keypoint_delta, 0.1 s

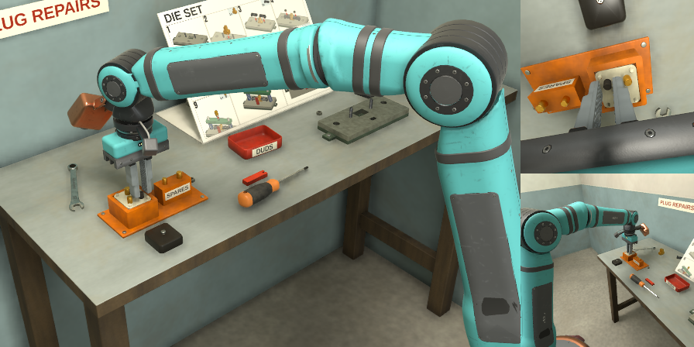R -221 734 1098, 0 100 0, -76 0 -65, 15. Base. Camera 801, 0 54 84, 100 0 0

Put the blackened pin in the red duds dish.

R500503500499500501499500501 B500500500
